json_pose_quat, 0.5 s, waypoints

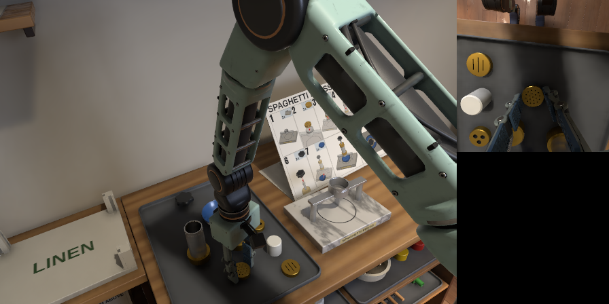R 450 94 29, 1 0 -100, -34 94 -1, 43. Base. Camera 1 288 679, 76 -33 -55, -46 -88 -10
{"arm": {"position": [0.450, 0.094, 0.029], "rotation": [0.006, -0.173, 0.985, -0.003], "gripper": 0.043}, "base": [0.000, 0.000, 0.000]}

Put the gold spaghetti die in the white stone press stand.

{"arm": {"position": [0.451, 0.093, 0.044], "rotation": [0.006, -0.171, 0.985, -0.003], "gripper": 0.037}}
